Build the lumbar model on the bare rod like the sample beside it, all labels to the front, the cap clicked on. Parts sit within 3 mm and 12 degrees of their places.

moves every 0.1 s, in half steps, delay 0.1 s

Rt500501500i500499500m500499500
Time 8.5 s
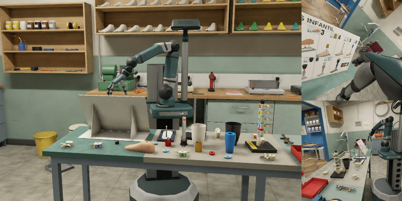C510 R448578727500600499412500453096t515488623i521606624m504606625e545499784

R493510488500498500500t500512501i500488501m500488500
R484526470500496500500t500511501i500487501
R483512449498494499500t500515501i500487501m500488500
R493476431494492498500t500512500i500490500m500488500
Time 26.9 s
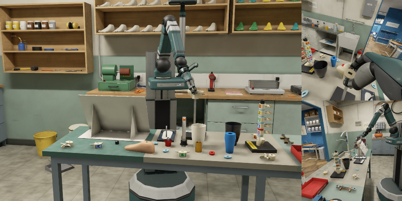C510 R571567679545587482473494404026t515526625i521567625m504567625e537457771

hold
R496530499
R496560499
R499590498
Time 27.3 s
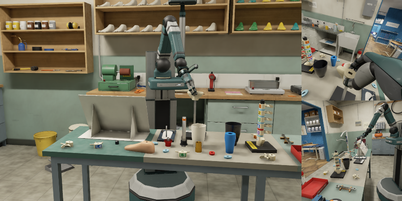C510 R571571679545587482473494404026t515526625i521568625m504568625e537457769

R498606499
R498610499
R498610499
R498610499
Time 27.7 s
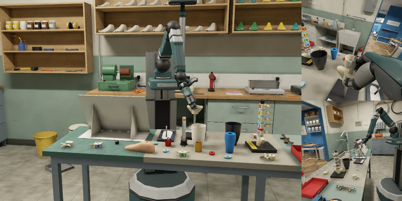C510 R571593679545587483473495404026t515526625i521568625m504568625e542468753

R496608499
R496598499
R498584501
R498558501
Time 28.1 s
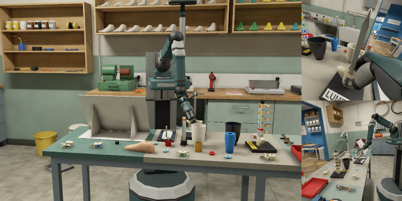C510 R571618679545587482473494404026t515526625i521568625m504568625e547489736

R498536499
R498516499
hold
hold
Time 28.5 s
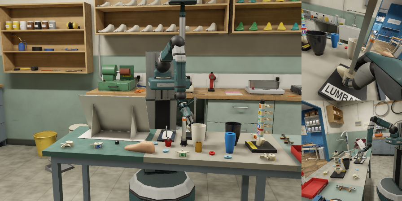C510 R571622679545587482473494404026t515527625i521568626m504568626e547493733

R498502499t500509498i500493499m500496499
Rt500501500i500499500m500499500
R498500499t500498500i500502500m500502500
R498500499t500496500i500504500m500504500
Rt500489499i500510499m500511499
Rt500488499i500510499
Rt500492500i500506500m500506500
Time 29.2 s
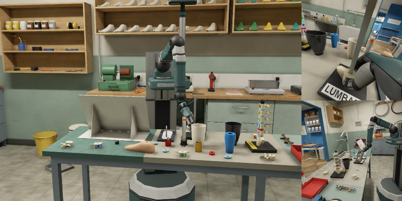C510 R571622679545587482473494404036t515522625i521573626m504573626e547493733

Rt500498500
hold
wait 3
R500494500
R500486500
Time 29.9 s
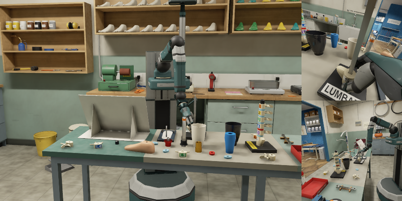C510 R571622679545587482473494404049t515515624i521579626m504579626e547493733

R491472504500502500500
R477456506500506500500
R464456509500508500500
R455468512500510500500
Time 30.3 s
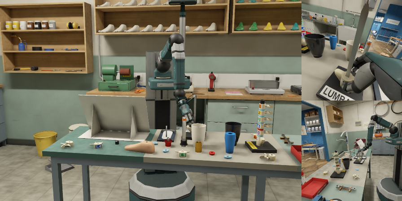C510 R569616679545587481471494404049t515515624i521579626m504579626e545488736

R460482509500508500500
R480492505
hold
hold
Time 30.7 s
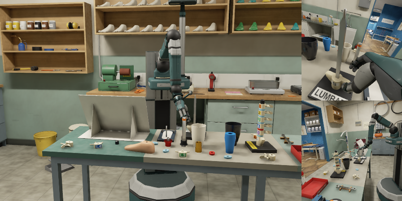C510 R561612681544587479467494406049t515515624i521579626m504579626e541483738

hold
Rt500497501i500504501m501495498
Rt500489501i498513501m501479487
Rt500480500i496519500m501471471
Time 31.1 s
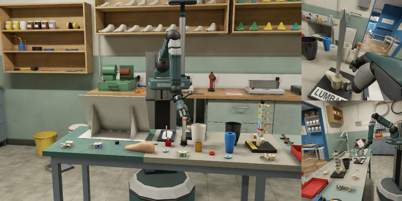C510 R561612681544587479467494406050t515513625i521581626m504576625e541483738

Rt500477498i495522497m502472458
Rt500482498m501484465
Rm500494478
Rm501498493
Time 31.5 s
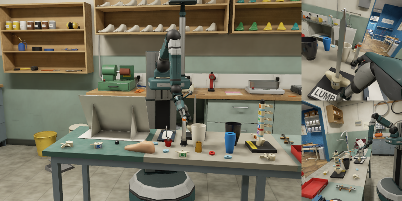C510 R561612681544587479467494406070t515489623i516604624m506544581e541483738

Rm500500495
hold
R494500500502500501500t500512502i499488502
R475504499503502505500t500517502i499483502
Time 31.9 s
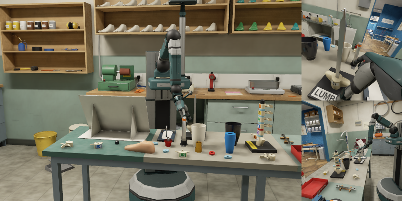C510 R561612681544587479467494406071t515488623i516605624m506544575e541483738

R453506491504502509500i499484501
R437504457509496521500t500511500i500489500
R433500423513486533500t500510500i500490500
R436498403514476539500t500510500i500489500
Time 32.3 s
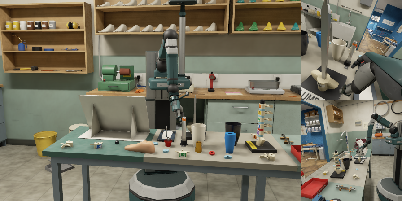C510 R550613675534593484469495405044t515506625i515586626m506544574e536483738

R438498395511468541500t500511500i500490500
R440498396507464540500i500495500
R440498396505460541500t500500499i500497499
R440498398501458542500t500506499i501490499m500500498
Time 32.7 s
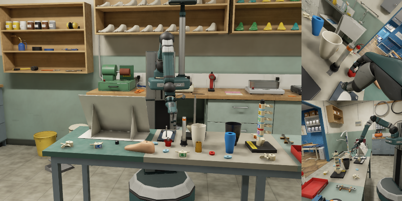C510 R537613653506600497495497400028t515517625i515576626m506544574e530488734

R444502399497456541500t500501499i500496499m501500500
R448510400495456540500t501509499i501491499m500500498
R455524402491460537500t500500501i500505500m500500501
R475552414491466531500t500499501
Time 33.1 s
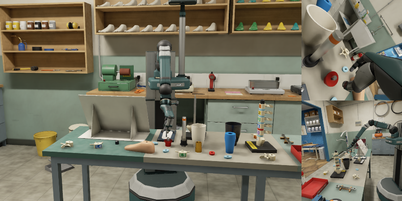C510 R523615628475596492531500405019t516522624i516569624m506544573e525506725

R496574432492474521500i499506501
R512572458493486510500
R516556480495492505500
R512530493
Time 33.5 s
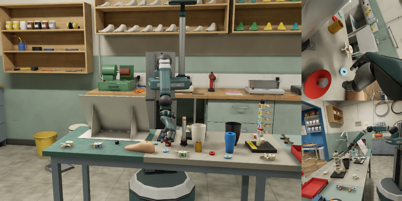C510 R523628618466593485543501410025t515519625i515575625m506544574e525523721

R504510499498500499500
R502500501
hold
hold
hold
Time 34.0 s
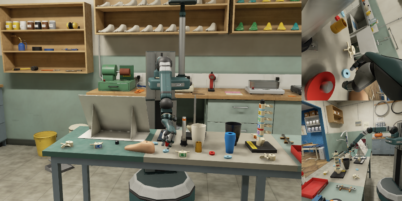C510 R524631617466593484543500410025t515519625i515575626m506544574e526527720

hold
R501502498495490509500
R502506494490478520500
R504510493484472527500
R504512493479470529500
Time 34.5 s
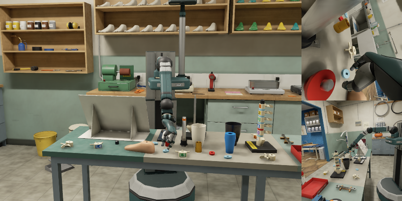C510 R524631616461589477551500414025t515519625i515575626m506544574e527528720

R502518494480474527500
R501522496484482520500
R501520498490490512500
R501516498
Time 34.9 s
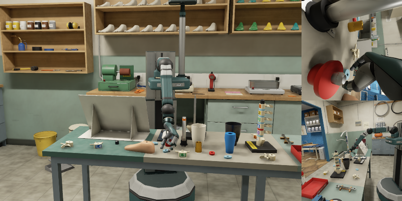C510 R524634614451576458566500425025t515519625i515575626m506544574e528531720

hold
hold
hold
R500504500
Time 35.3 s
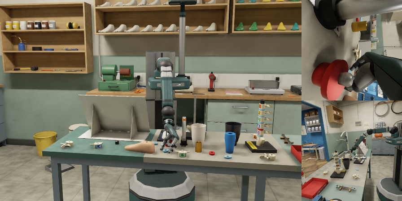C510 R524635614450574455567500426026t514518625i515575625m506544574e528533720

R500502500t502500499i501500500
hold
hold
R501502502t502500500
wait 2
R500502500t501504500i500495500
hold
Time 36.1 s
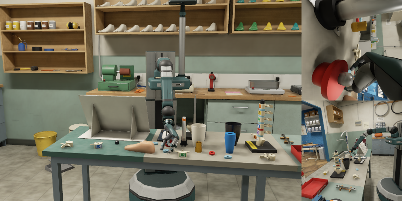C510 R524635614450574455567500426026t515519624i515575625m506544574e528532720

Rt500504500
Rt500504501i500495500
Ri500495500
Rt500504500i500494500
